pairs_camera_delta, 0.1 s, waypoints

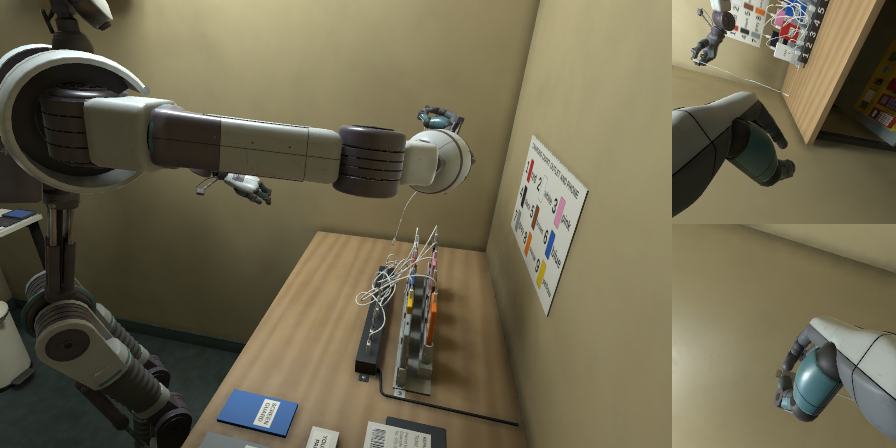R 275 -347 1181, -59 -61 53, 78 -26 57, 2, tips 24 42 133, 27 74 136, 8 55 80. L -275 -87 1449, 38 46 80, -89 -4 45, 10, tips 21 -37 153, 23 -80 154, 9 -55 92. Base. Camera 718, 2 -90 -44

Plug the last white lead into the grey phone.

R: position x=-9 y=-27 z=-13 rotation rx=-0.9 ry=+2.5 rz=-0.9 grip=-2 thumb thumb_x=+0 thumb_y=+3 thumb_z=-1 index index_x=+1 index_y=-5 index_z=-2 middle middle_x=+0 middle_y=+0 middle_z=+0 | L: position x=+0 y=-1 z=+0 rotation rx=+0.1 ry=-0.2 rz=+0.2 grip=+1 thumb thumb_x=+1 thumb_y=+1 thumb_z=+1 index index_x=+0 index_y=+0 index_z=+0 middle middle_x=+0 middle_y=+0 middle_z=+0 | base forward=+0 left=+0 turn_left=+0.0
